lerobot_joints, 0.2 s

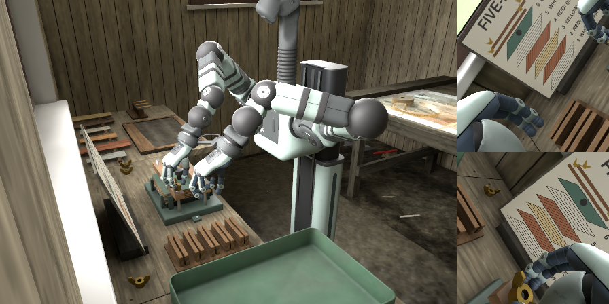R joints 136 -13 57 90 48 -7 5, 502 113 124, 1 1 -100, 98 20 1, 21, tips 12 23 104, 21 55 106, 6 58 105, -9 36 47. L joints 145 64 59 116 69 -5 -48, 477 292 178, -1 0 -100, -98 18 1, 32, tips 13 -17 104, 20 -62 105, 5 -62 105, -8 -34 55. Torso joints 618. Base. Camera 757 994 611, -40 -83 -40, -90 44 -3
{"right_j1.pos": 136.1, "right_j2.pos": -12.8, "right_j3.pos": 57.3, "right_j4.pos": 89.5, "right_j5.pos": 47.8, "right_j6.pos": -7.4, "right_j7.pos": 4.7, "right_grip.pos": 26, "right_thumb_x.pos": 12.3, "right_thumb_y.pos": 22.9, "right_thumb_z.pos": 104.4, "right_index_x.pos": 20.8, "right_index_y.pos": 55.2, "right_index_z.pos": 105.9, "right_middle_x.pos": 5.6, "right_middle_y.pos": 58.3, "right_middle_z.pos": 105.2, "right_ring_x.pos": -8.7, "right_ring_y.pos": 36.0, "right_ring_z.pos": 47.1, "left_j1.pos": 144.7, "left_j2.pos": 64.0, "left_j3.pos": 59.2, "left_j4.pos": 115.8, "left_j5.pos": 69.0, "left_j6.pos": -5.2, "left_j7.pos": -48.3, "left_grip.pos": 39, "left_thumb_x.pos": 12.8, "left_thumb_y.pos": -17.4, "left_thumb_z.pos": 104.1, "left_index_x.pos": 20.0, "left_index_y.pos": -61.6, "left_index_z.pos": 105.3, "left_middle_x.pos": 5.1, "left_middle_y.pos": -61.6, "left_middle_z.pos": 105.4, "left_ring_x.pos": -8.4, "left_ring_y.pos": -33.9, "left_ring_z.pos": 55.3, "t1.pos": 618.1, "forward.pos": 0.0, "left.pos": 0.0, "turn_left.pos": 0.0}

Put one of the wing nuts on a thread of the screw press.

{"right_j1.pos": 138.9, "right_j2.pos": -10.2, "right_j3.pos": 57.8, "right_j4.pos": 89.9, "right_j5.pos": 47.4, "right_j6.pos": -9.7, "right_j7.pos": 2.1, "right_grip.pos": 43, "right_thumb_x.pos": 12.4, "right_thumb_y.pos": 16.7, "right_thumb_z.pos": 104.2, "right_index_x.pos": 19.8, "right_index_y.pos": 62.2, "right_index_z.pos": 105.9, "right_middle_x.pos": 5.6, "right_middle_y.pos": 66.3, "right_middle_z.pos": 105.2, "right_ring_x.pos": -8.7, "right_ring_y.pos": 35.0, "right_ring_z.pos": 51.1, "left_j1.pos": 144.7, "left_j2.pos": 63.9, "left_j3.pos": 59.3, "left_j4.pos": 115.8, "left_j5.pos": 69.0, "left_j6.pos": -5.2, "left_j7.pos": -48.1, "left_grip.pos": 39, "left_thumb_x.pos": 12.9, "left_thumb_y.pos": -17.7, "left_thumb_z.pos": 104.1, "left_index_x.pos": 19.4, "left_index_y.pos": -60.9, "left_index_z.pos": 105.3, "left_middle_x.pos": 4.8, "left_middle_y.pos": -61.4, "left_middle_z.pos": 105.4, "left_ring_x.pos": -8.4, "left_ring_y.pos": -34.0, "left_ring_z.pos": 54.9, "t1.pos": 618.2, "forward.pos": 0.0, "left.pos": 0.0, "turn_left.pos": 0.0}
